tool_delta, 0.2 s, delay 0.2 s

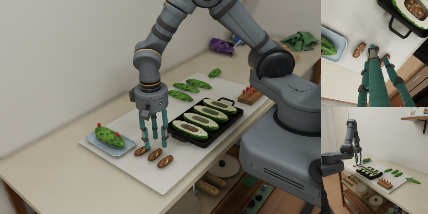R -52 600 800, 1 100 1, 85 -1 53, 48. Base. Camera 671, -3 51 86, 100 6 0

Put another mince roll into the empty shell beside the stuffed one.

R499490509501501523500 B500500500
